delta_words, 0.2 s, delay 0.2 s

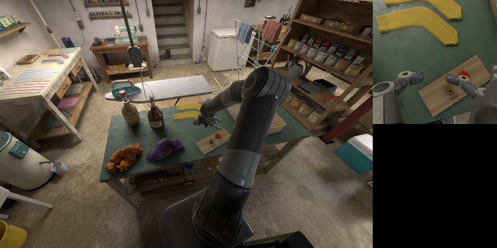R 134 769 716, 1 92 40, 100 1 -5, 47, tips 0 -36 158, 30 124 157, 0 34 160, -30 124 157. Camera 900, 0 73 68, 100 0 0

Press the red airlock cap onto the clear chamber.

R right 86 down 48 near 21 tipnear 1 cw 7 open 1t500500500i500500500m500500499r500500500
